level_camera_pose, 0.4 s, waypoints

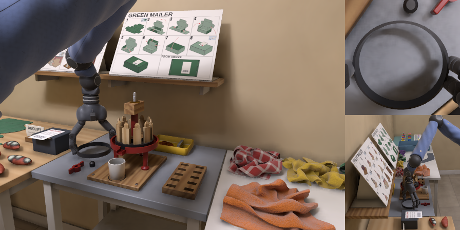R -304 351 856, 0 100 -1, -95 0 -31, 122, tips 0 -76 177, 15 69 178, -15 69 178. Base. Camera 395, 1 24 97, 100 -3 0
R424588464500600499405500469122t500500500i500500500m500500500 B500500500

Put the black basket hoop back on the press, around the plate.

R430566462505600498402504483107t500518502i500486501m500487501
